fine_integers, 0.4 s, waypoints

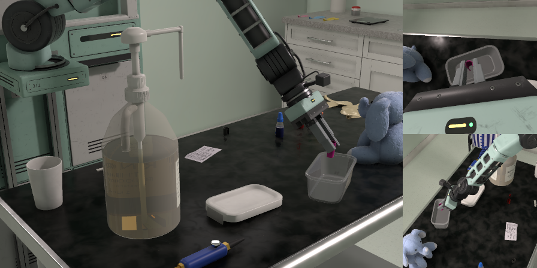R 779 311 1009, 61 20 -76, 31 -95 0, 15. Camera 1455 -609 1458, -73 59 -35, 63 78 -1
77855,31061,100889,-28198,-4476,-10316,1539

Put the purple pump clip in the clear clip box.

78961,31348,101022,-28097,-4566,-10258,953
